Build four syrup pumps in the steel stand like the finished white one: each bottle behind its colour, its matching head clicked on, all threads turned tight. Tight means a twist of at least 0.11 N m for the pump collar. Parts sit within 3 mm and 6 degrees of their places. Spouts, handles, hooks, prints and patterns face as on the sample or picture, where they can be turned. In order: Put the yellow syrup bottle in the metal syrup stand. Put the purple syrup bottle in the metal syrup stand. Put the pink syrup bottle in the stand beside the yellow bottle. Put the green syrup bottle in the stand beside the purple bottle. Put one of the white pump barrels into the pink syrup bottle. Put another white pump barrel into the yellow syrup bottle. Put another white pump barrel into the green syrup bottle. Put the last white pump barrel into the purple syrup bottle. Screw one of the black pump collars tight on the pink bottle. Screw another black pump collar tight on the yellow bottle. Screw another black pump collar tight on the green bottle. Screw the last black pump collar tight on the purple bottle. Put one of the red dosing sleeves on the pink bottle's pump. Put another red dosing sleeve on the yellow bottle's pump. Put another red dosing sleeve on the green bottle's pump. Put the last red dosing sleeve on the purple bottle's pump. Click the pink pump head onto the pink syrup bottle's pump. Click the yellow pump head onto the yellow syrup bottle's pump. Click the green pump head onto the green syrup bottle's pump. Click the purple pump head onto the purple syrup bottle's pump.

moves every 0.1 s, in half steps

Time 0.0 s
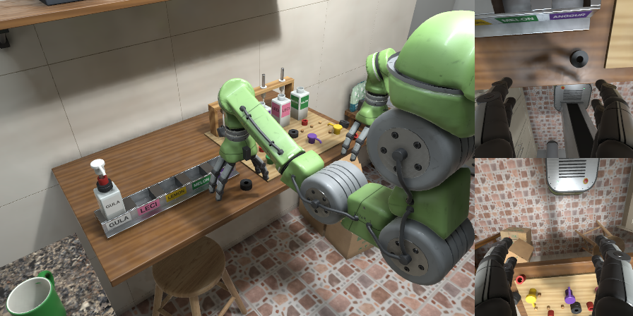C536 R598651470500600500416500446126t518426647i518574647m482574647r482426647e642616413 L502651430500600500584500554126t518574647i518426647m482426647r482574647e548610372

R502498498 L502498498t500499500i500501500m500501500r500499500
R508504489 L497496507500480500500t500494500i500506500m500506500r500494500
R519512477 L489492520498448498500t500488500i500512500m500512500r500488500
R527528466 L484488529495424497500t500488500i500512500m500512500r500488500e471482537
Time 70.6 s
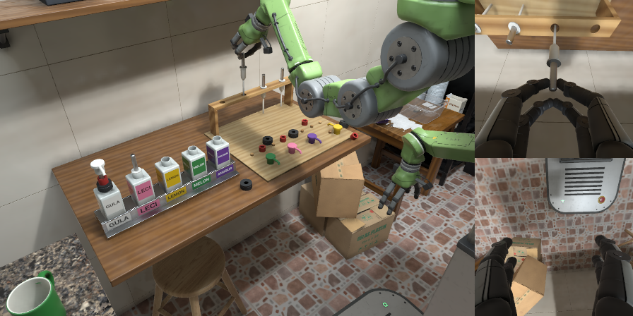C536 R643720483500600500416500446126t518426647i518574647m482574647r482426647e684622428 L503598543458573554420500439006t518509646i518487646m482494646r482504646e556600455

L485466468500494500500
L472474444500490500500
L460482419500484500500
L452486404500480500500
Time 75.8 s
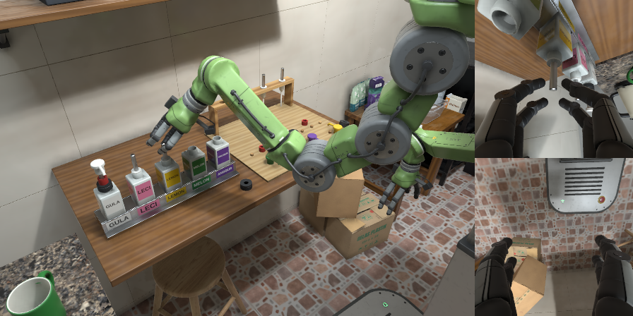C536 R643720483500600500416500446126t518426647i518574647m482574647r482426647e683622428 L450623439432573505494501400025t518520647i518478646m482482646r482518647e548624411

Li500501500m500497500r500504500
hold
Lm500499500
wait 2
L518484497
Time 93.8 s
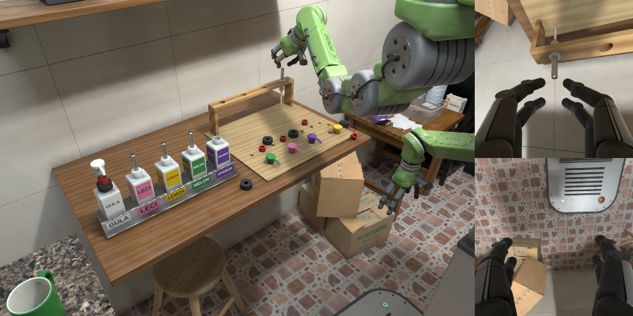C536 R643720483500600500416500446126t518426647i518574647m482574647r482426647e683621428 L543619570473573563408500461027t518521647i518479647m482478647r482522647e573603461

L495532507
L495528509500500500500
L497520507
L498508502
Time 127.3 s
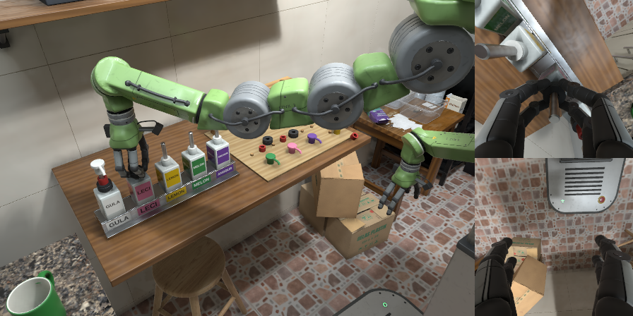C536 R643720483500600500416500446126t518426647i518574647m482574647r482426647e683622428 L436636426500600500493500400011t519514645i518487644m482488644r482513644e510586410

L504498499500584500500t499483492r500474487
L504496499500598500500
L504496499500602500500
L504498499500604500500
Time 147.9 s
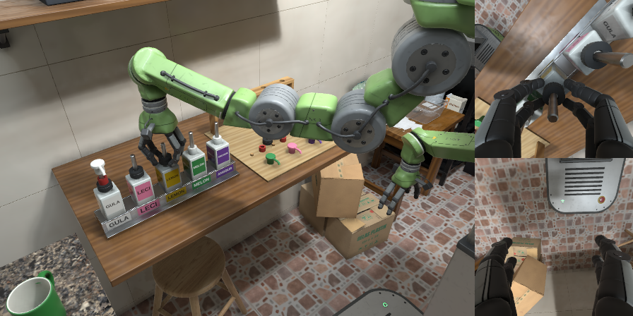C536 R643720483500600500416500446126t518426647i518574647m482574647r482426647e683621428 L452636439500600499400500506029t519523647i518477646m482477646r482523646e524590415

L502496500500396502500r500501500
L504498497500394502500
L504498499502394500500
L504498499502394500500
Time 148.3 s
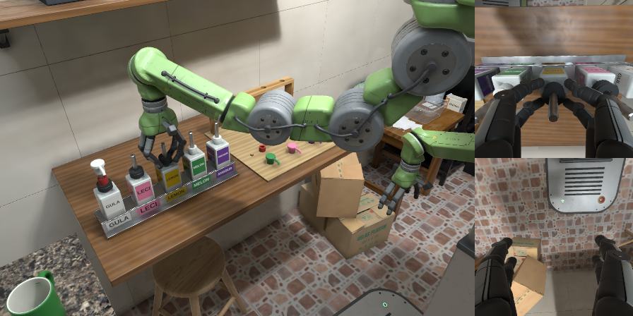C536 R643720483500600500416500446126t518426647i518574647m482574647r482426647e683621428 L452636439500600500424500434030t519523646i518477647m482477646r482523646e523594415

L502498500500394500500
L502498500500394500500
L502496500500398500500t500498500i500502500m500502500r500497500
L504496497500418500500t500495499i500508498m500507498r500492498
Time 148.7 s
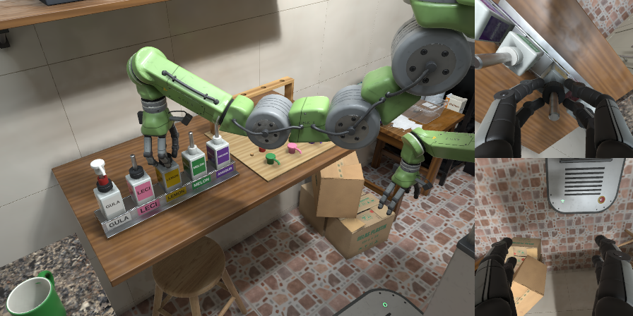C536 R643720483500600500416500446126t518426647i518574647m482574647r482426647e683621428 L452635439500600500489500401029t519522646i518478647m482478646r482522646e522597416

L504498499500444500500t500498500i500502500m500501500r500498500
L504498499500470500500t500494498i500509497m500509497r500491497
Lt500501501i500497501m500498501r500502501
hold
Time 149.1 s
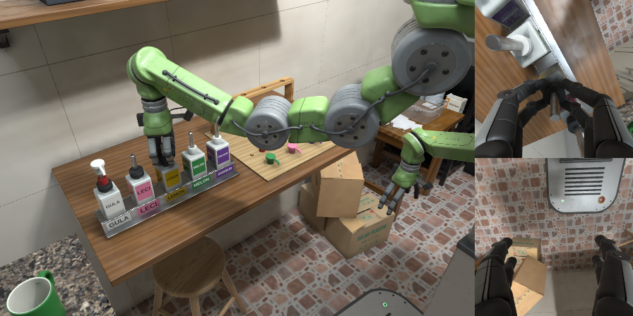C536 R643720483500600500416500446126t518426647i518574647m482574647r482426647e683621428 L452635439500600500509500400021t519519646i518482646m482482645r482518645e522597416

Lt500500501i500497502m500499502
Lt500495500m500503501
hold
Lt500499500i500503500m500501500r500498500
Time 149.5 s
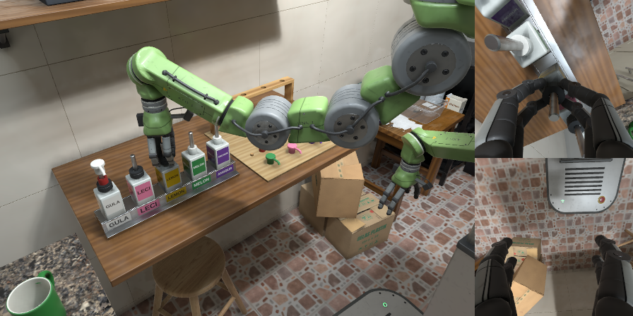C536 R643720483500600500416500446126t518426647i518574647m482574647r482426647e683621428 L452635439500600500508500400020t519516647i518480647m482483647r482520646e522597416

Lt500492497i500514495m500512495r500486496
Lt500488495i500520492m500518492r500480493
L502498500500504502500t500490496i500514495m500514495r500486495
L502498500500522502500t500489495i500513495m500515494r500487495
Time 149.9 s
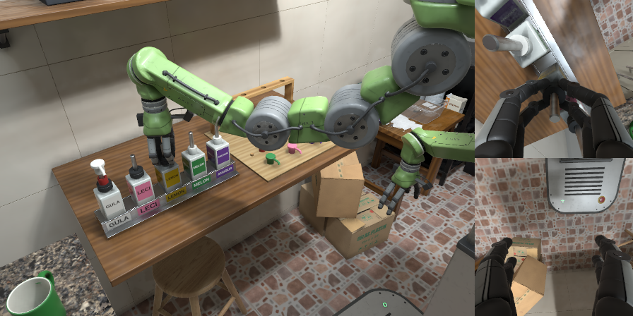C536 R643720483500600500416500446126t518426647i518574647m482574647r482426647e683621428 L452636439499600500505500400012t519514646i518486645m482486645r482514645e522598416

L504498499500544500500t499488494i500516493m500517492r500485493
L504496499500572500500t499487494i500518492m500519491r500483492
L504496497500596500500r500482492
Re500502500 L504498497500608500500t499487494i500520490m500520490r500481491e506478497
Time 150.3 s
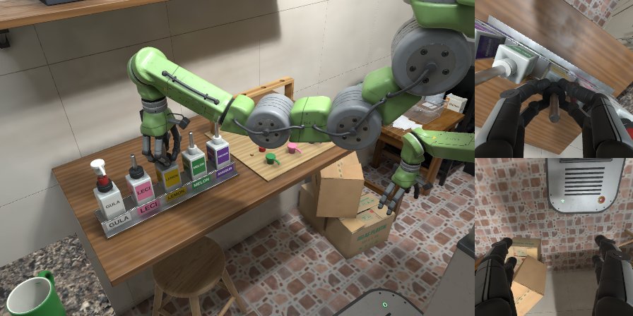C536 R643720483500600500416500446126t518426647i518574647m482574647r482426647e683621428 L452636439500600500459500409011t519514645i518487645m482487645r482513645e522596416

L502498500500610500500t499485493i500522489m500523489r500479490
L502498500500610500500t499483492i500525487m500526487r500476488
L504498499500610500500t499482491i500526486m500526486r500474486
L504496499500610500500m500526486
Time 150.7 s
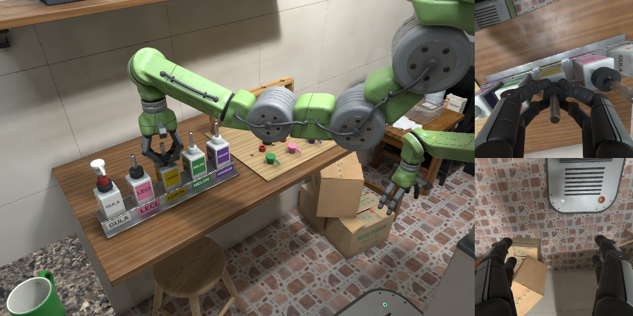C536 R643720483500600500416500446126t518426647i518574647m482574647r482426647e683621428 L452636438500600500406500466009t519513645i518488644m482488644r482513645e523592415

L504498499500610500500
L504498499500610502500
L504498499500610502500
L504496499500610500500
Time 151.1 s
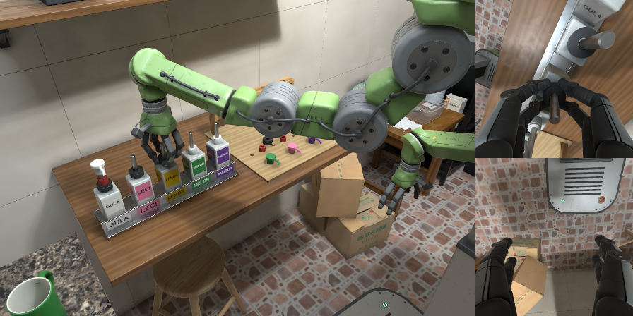C536 R643720483500600500416500446126t518426647i518574647m482574647r482426647e683621428 L452636439499600500411500545009t519513645i518488644m482488644r482513644e524589415

L502496500498610500500
L502498500500610500500
L504498497500610500500
L504498497500608500500
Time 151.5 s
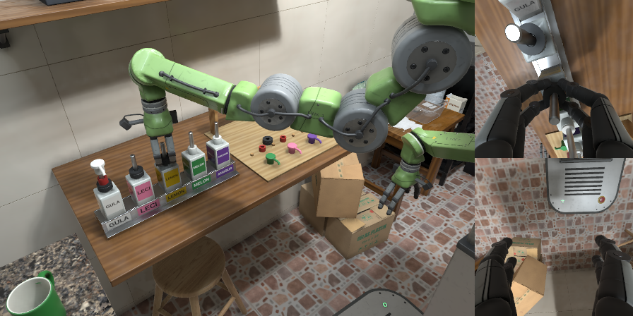C536 R643720483500600500416500446126t518426647i518574647m482574647r482426647e683621428 L452636438500600500480500598009t519513645i518488644m482488644r482513644e525584415

L502498500500610500500
L502496500500610500500e500492500
L502496500500606502500
L504498499500586502500e504502499
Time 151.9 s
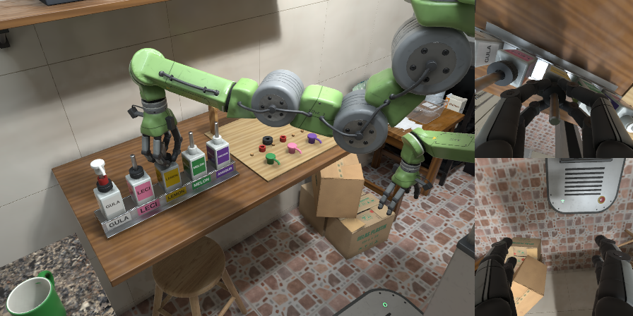C536 R643720483500600500416500446126t518426647i518574647m482574647r482426647e684622428 L452636438499600500554501584009t519513645i518488644m482488644r482513644e525582415

L504498499500558500500
L502496500500530500500
L502496500t499485493i500522489m500522489r500478489
Lt499489495i500517492m500517492r500484492
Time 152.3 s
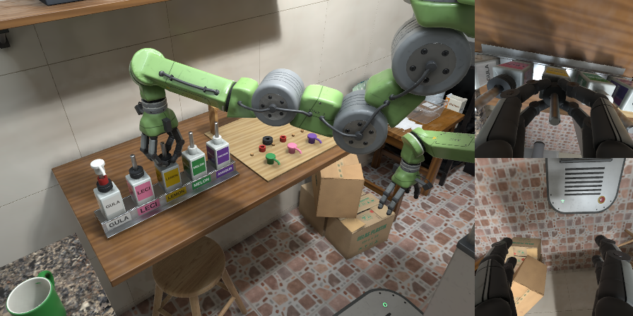C536 R643720483500600500416500446126t518426647i518574647m482574647r482426647e684622428 L452636439500600500570501572009t519513645i518488644m482488644r482513644e525582415

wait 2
Li500516493r500483493
Lt499493497i500511496m500511496r500488496
Lt499501500i500500499m500500499r500499500
Lt499507502i500492502m500492502r500506502
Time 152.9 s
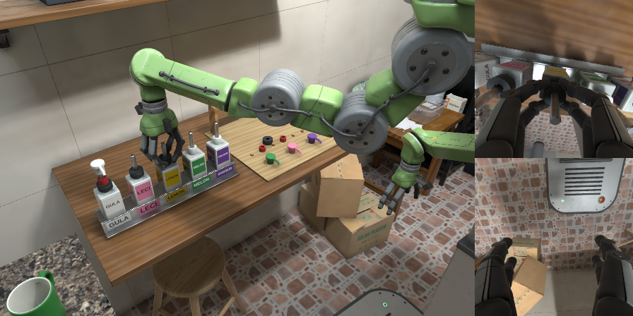C536 R643720483500600500416500446126t518426647i518574647m482574647r482426647e684622428 L452636439499600500569501572011t519515645i518487645m482487645r482514645e525582415

Lt499507502i500491502m500491502r500507502
Lt499507501i500491502m500492502r500508502
Lt500503500i500495501r500505501
Lt500500499i500499500m500499500r500501500
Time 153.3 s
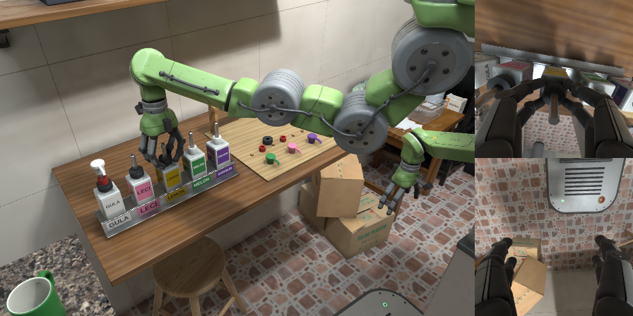C536 R643720483500600500416500446126t518426647i518574647m482574647r482426647e684622428 L452636439499600500569501572028t518522647i518478647m482478647r482522647e525582415

L502498500500498500500t500501500i500498500m500498500r500502500
L504498499500480500500i500499500
L504498497500456500500
L504498497500426500500t500501500
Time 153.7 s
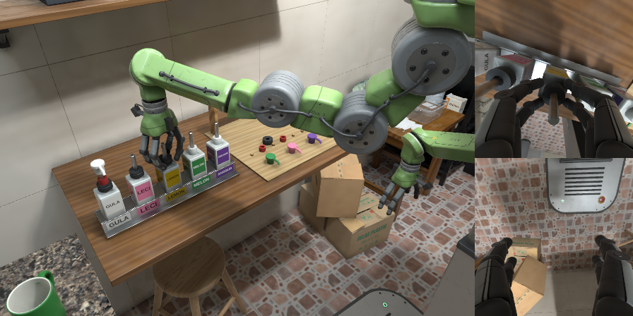C536 R643720483500600500416500446126t518426647i518574647m482574647r482426647e684622428 L452636438500600500552501585030t518523647i518477647m482477647r482523647e525582415

L502496500500404502500
L502498500500394502500
L504498499500392500500
L502498500500392500500
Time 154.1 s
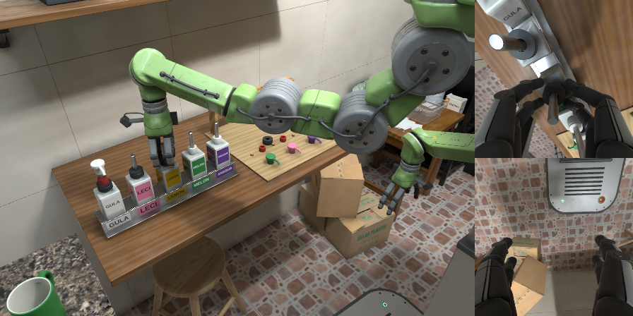C536 R643720483500600500416500446126t518426647i518574647m482574647r482426647e684622428 L452636438500600500477500597030t518523647i518477647m482476647r482524647e525586415

L502498500500392500500
L504498499500392500500
L504496499500392502500
L504498499500392502500
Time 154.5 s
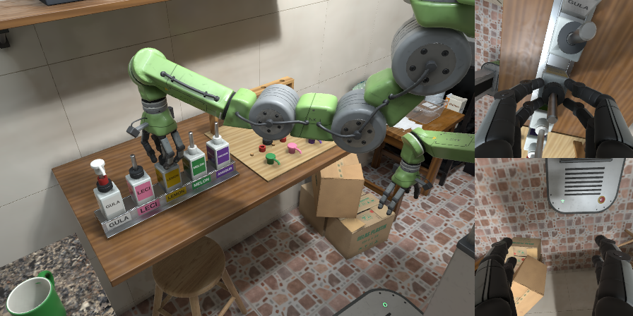C536 R643720483500600500416500446126t518426647i518574647m482574647r482426647e684622428 L452636439500600499420500560030t518523647i518477647m482476647r482524647e524590415

L504498499500392500500
L502498500500390500500
L502496500500390502500
L502498500500392500500
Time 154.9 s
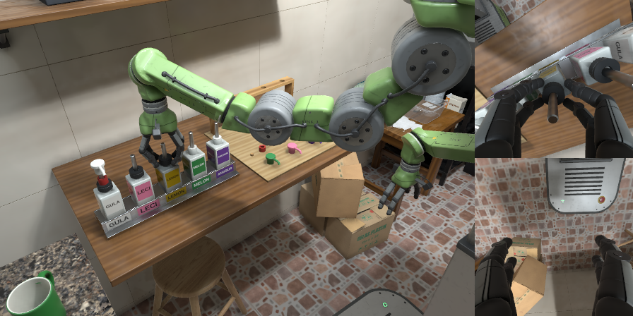C536 R643720483500600500416500446126t518426647i518574647m482574647r482426647e684622428 L452636439499600499403499475030t518523647i518477647m482476647r482524647e523594416

L502498500502392500500
L504498499500392500500
L504498497500392500500
L502496500500392502500
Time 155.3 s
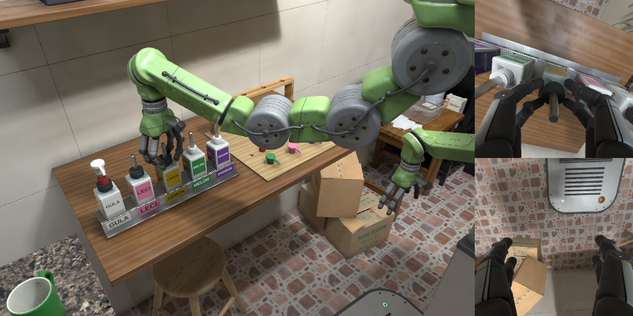C536 R643720483500600500416500446126t518426647i518574647m482574647r482426647e684622428 L452636438500600499441499419030t518523647i518477647m482476647r482524647e522597416

L504498499500396502500t500498500i500502500m500503500r500497500
L504498499500416500500t500494498i500509497m500509497r500491497
Re500502500 L502498500500442500500t500498500i500502500m500502500r500498500e500494500
L502498500500470500500
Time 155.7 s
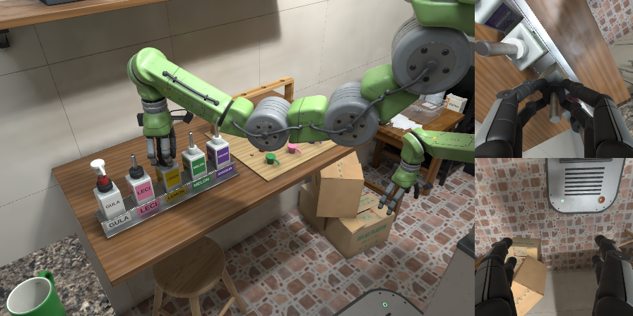C536 R643719483500600500416500446126t518426647i518574647m482574647r482426647e684622427 L452636439499600499502499400022t518520646i518481646m482481646r482519646e522598416

Lm500497501r500503501
hold
Lt500498500i500503500m500503500r500497500
Lt500495500i500505500m500505500r500495500
Li500505500
Lt500495500i500504500m500504500r500496500
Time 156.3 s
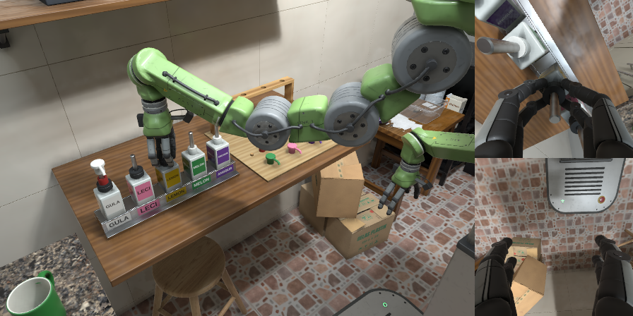C536 R643720483500600500416500446126t518426647i518574647m482574647r482426647e684622427 L452636439500600499503499400020t518518647i518482647m482482647r482518647e522598416

Lt500495498i500509497m500509497r500491497
Lt500491496i500516493m500514494r500485494
L504496499500502500500t500491496i500516493m500514494
L504496499500520500500t500489495i500518492m500515493r500484492
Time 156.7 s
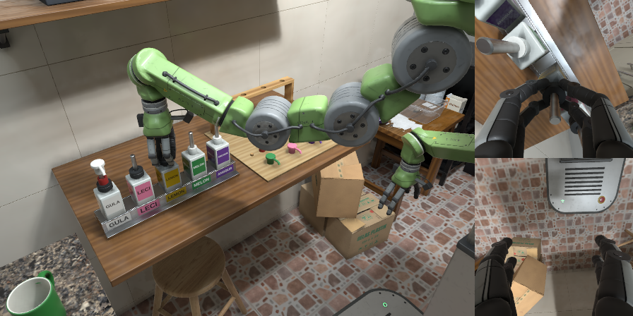C536 R643720483500600500416500446126t518426647i518574647m482574647r482426647e684622427 L452636439500600499503499400013t519515646i518486646m482487645r482514646e522598416

L504498499500544500500t500487494i500520491m500518492r500480491
L504498497500572500500m500517492
L502496498500594500500i500521490
L502496500500604500500t499487494i500522489m500517492r500480491
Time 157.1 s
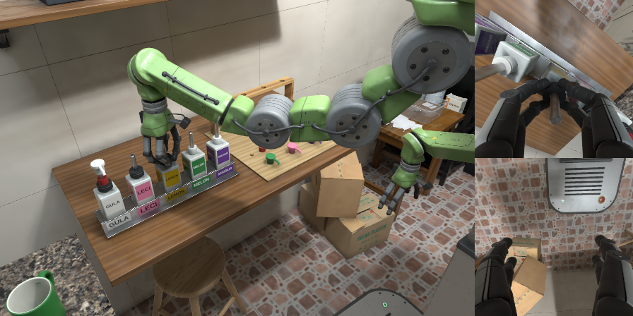C536 R643720483500600500416500446126t518426647i518574647m482574647r482426647e684622427 L452636438500600499456499410012t519514645i518486646m482488645r482513645e522596416

L504496499500604500500t499485493i500525487m500520490r500478489
L504498499500604500500t499483492i500528486m500523489r500475487
L504498499500606500500t499482491i500529485m500524488r500473486
L502498500500606500500m500523488
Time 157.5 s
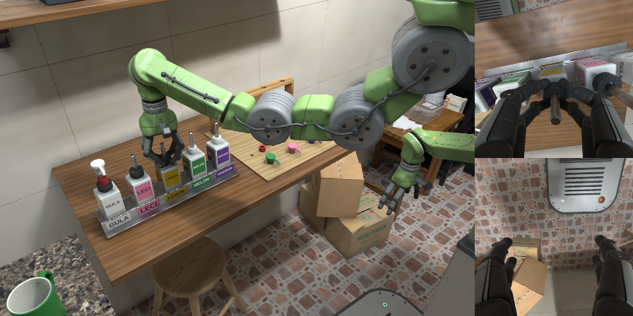C536 R643720483500600500416500446126t518426647i518574647m482574647r482426647e684622427 L452636438500600499406500466011t520514645i518487645m482490644r482513645e523593415

L502496500500606500500
L504496497500604500500
L504498497500604500500
L504498499500604500500
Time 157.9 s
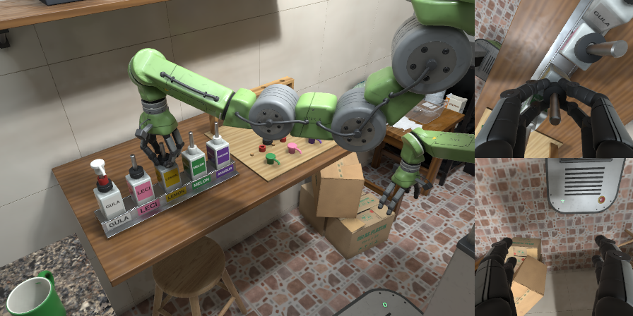C536 R643720483500600500416500446126t518426647i518574647m482574647r482426647e684622427 L452636438500600500409500541011t520514645i518486645m482490644r482512645e524590415

L502496500500606502500
L502496500500606502500
L504498497500604500500
L504498499500594500500
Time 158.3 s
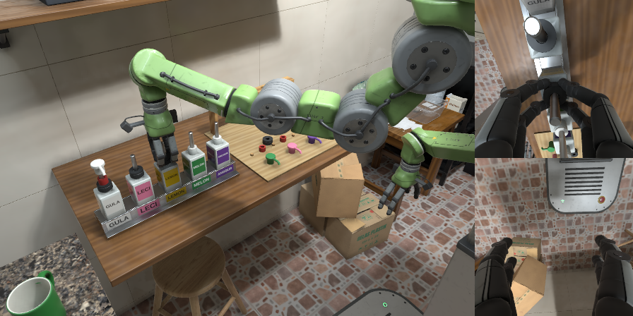C536 R643720483500600500416500446126t518426647i518574647m482574647r482426647e684622427 L452636438500600500464500593011t520514645i518486645m482490644r482512645e525587415

L502496500500580500500
L502496500500560500500i501529484m501521488r501475486
L502496500500544500500
L504498499500536500500t498488495i501521490m501513494r501482492
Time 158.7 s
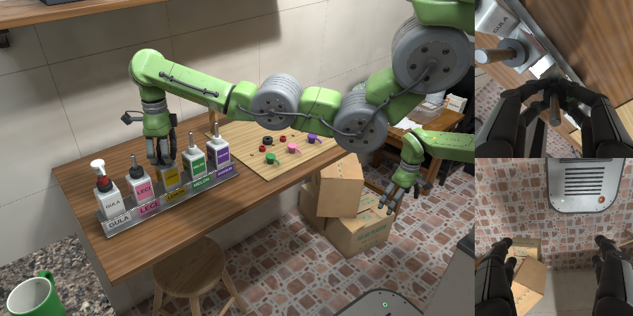C536 R643720483500600500416500446126t518426647i518574647m482574647r482426647e684622427 L452636438500600500506500600011t520514645i518486645m482490644r482512645e525584415

L504498499500534502500i501520491m501512495r501483492
L504498499500534502500t498487494i501522489m501513494r501482491
L504498499500534500500t498485493i501525487m501517492r501478489
L502498500500536500500t498483492i501528485m501520490r501475487
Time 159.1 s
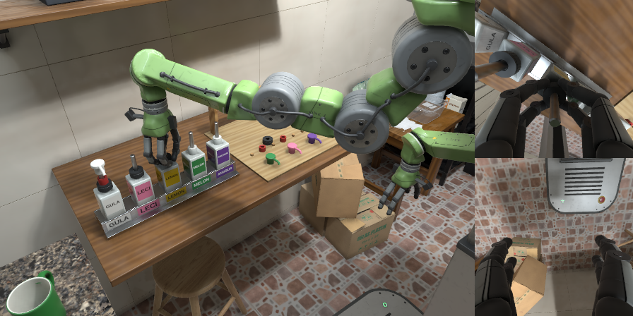C536 R643720483500600500416500446126t518426647i518574647m482574647r482426647e684622427 L452636438499600500534500594011t520513645i518486645m482490644r482512645e525583415

L502498500500536500500i501530484m501521489r501474486
L502498500500536500500t498484492i501529484m501522489r501474486e498502500
Re498494502 L502498500500534500500t499484492i500528485m500523487e498506500
L502498500500522500500
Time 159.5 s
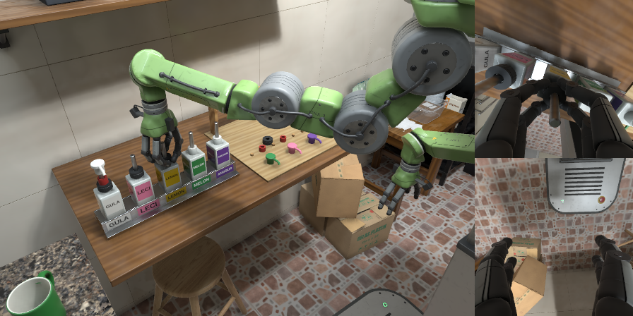C536 R643720483500600500416500446126t518426647i518574647m482574647r482426647e684622428 L452636438500600500556500583008t521511644i518487645m482492644r482512645e525583415

Lt498486493i500526486m500520488r500476487
Lt497488494i500524488m500517491r500478489
Lt497489495i500523489m500515492r500479490
Lt497490495i500522489r500480490
Lt498494497i500515494m500508496r500487494
Lt498504500i500501499m500494501r500500499
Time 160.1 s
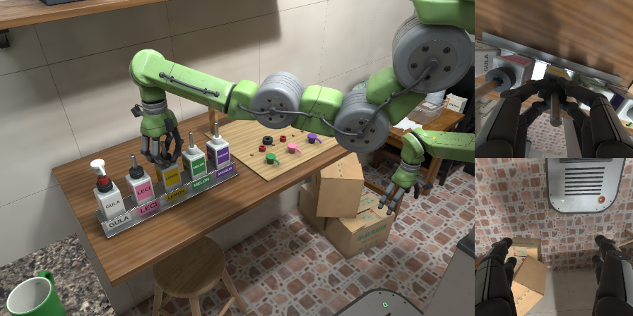C536 R643720483500600500416500446126t518426647i518574647m482574647r482426647e683621428 L452637438500600500559500581009t522512644i518486645m482493643r482513645e525583415

Lt498511502i500491501m500485503r500510502
Lt498512502i500490501m500483503r500511502
Lt497513502i500490501m500482503r500511502
Lt498506501i500494501m500490502r500505501
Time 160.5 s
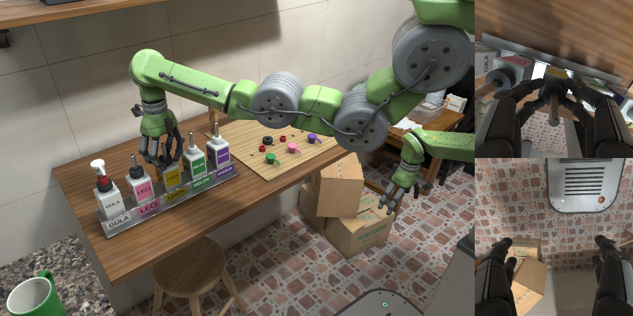C536 R643720483500600500416500446126t518426647i518574647m482574647r482426647e683621428 L452637439500600500559500581032t519525646i518476646m482476646r482524647e525583415

Lt499501500i500498500m500498500
Li500501500
Lt500498500r500499500
hold
Lm500501500
hold
L504494499
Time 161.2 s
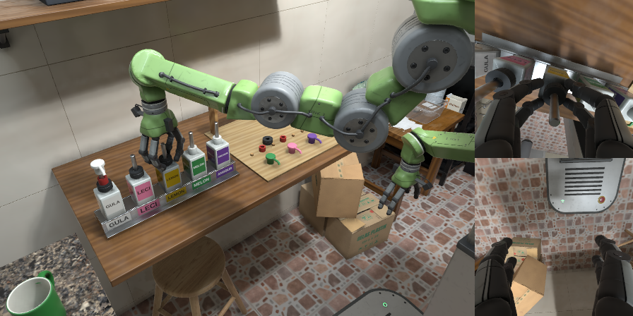C536 R643720483500600500416500446126t518426647i518574647m482574647r482426647e683621428 L452637438500600500559500580031t519523647i518476646m482476646r482524647e525583415

L504476499
L504456499
L502438500
L504432499500498500500t500502500i500498500m500499500r500502500
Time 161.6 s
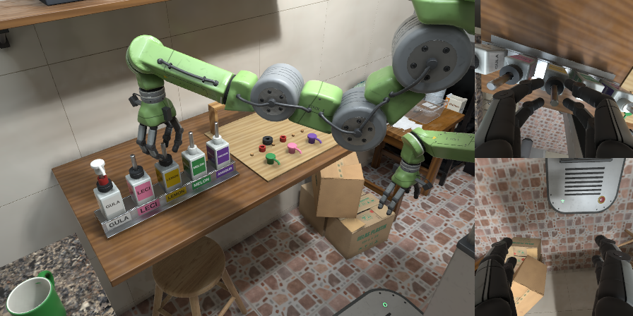C536 R643720483500600500416500446126t518426647i518574647m482574647r482426647e683621428 L452629438499600500559501580031t519523647i518477646m482476646r482524647e525579415

L510428503500486500500
L521430505500468500500
L540442514500450500500
L562454521500436500500
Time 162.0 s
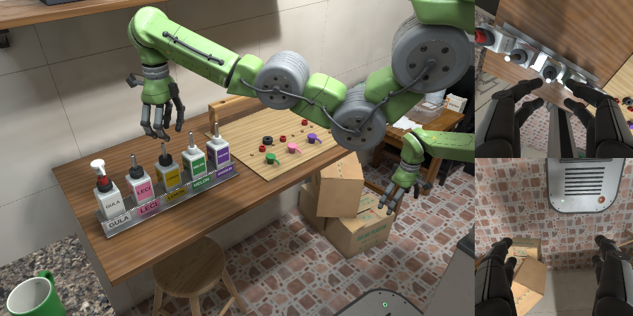C536 R643720483500600500416500446126t518426647i518574647m482574647r482426647e683621428 L457614441499600500535500594035t519525647i518475646m482475646r482525647e527572415

L579472529500420498500
L586484532500410498500
L584498538500406498500
L579506541500404498500
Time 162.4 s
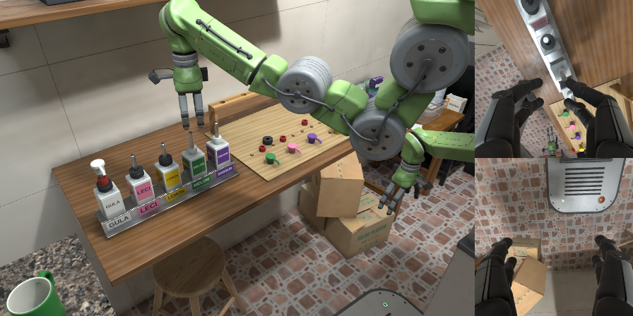C536 R643720483500600500416500446126t518426647i518574647m482574647r482426647e683621428 L474611448499600500472500596035t519525647i518475646m482475646r482525647e538576417

L571514542500404498500
L565516543500404498500
L561520544500404498500
L559520542500404498500
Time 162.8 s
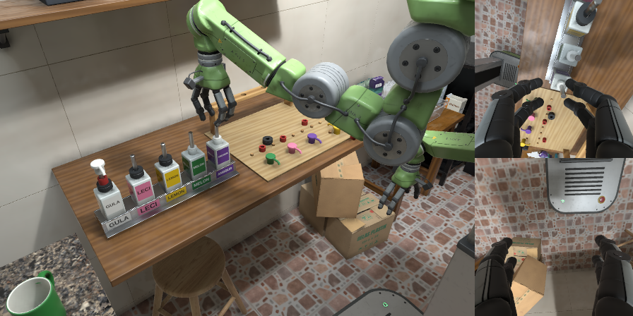C536 R643720483500600500416500446126t518426647i518574647m482574647r482426647e683621428 L487615457499600499416500554035t519525647i518475646m482475646r482525647e547580419

L557522542500404498500
L555522543502404500500
L553522543502404500500
L551524543500404500500
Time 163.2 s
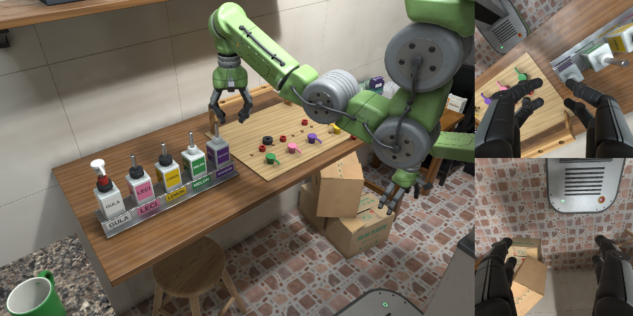C536 R643720483500600500416500446126t518426647i518574647m482574647r482426647e683621428 L497619465499600500400499496035t519525647i518475646m482475646r482525647e553585421

L549526543500404498500
L549528545500404498500
L549528545502404500500
L547530546502404502500
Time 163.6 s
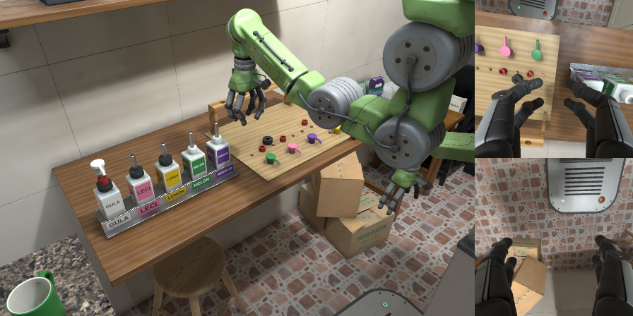C536 R643720483500600500416500446126t518426647i518574647m482574647r482426647e683621428 L508626477500600500432500426035t519525647i518475646m482475646r482525647e557591424

L545534548500404500500
L544536550500404500500e511524523
L542540552502404500500e513518520
L541546557502402500500e511516521
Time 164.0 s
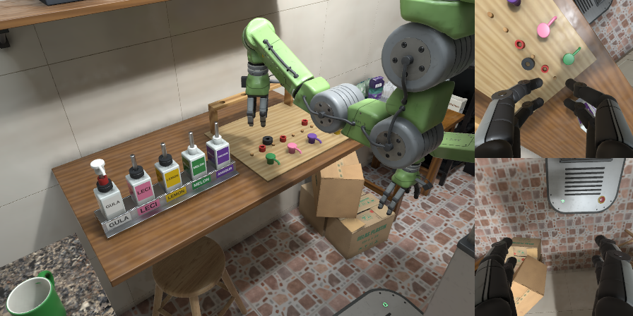C536 R643720483500600500416500446126t518426647i518574647m482574647r482426647e684622428 L517635488500600499496499400035t519525647i518475646m482475646r482525647e560596429

L537552559502404500500
Re500498500 L535560562502406502500e505544536
L531570558502412502500
L526572551502422500500
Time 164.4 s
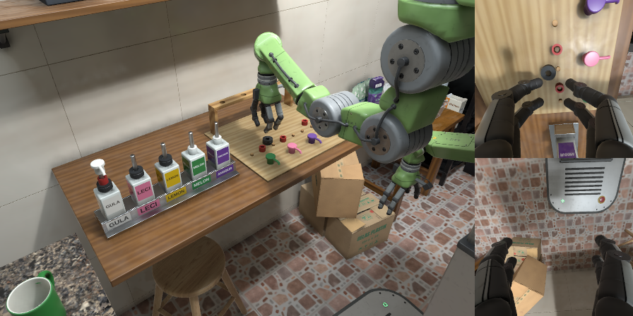C536 R643720483500600500416500446126t518426647i518574647m482574647r482426647e684622428 L524649501500600499558499418035t519525647i518475646m482475646r482525647e561604436

L517560532502450500500
L508544513502476502500
L502524502
L502506498
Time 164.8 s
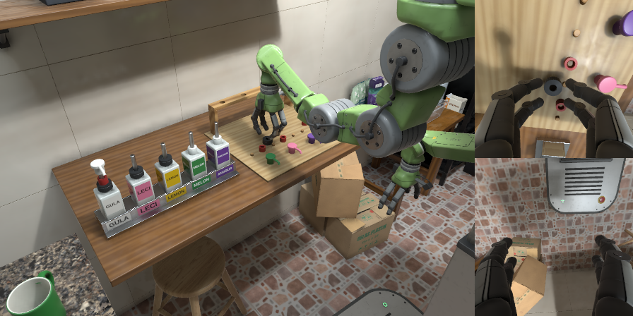C536 R643720483500600500416500446126t518426647i518574647m482574647r482426647e684622428 L526657504499600499571500429035t519525647i518475646m482475646r482525647e562610438

hold
hold
hold
hold
L500498498
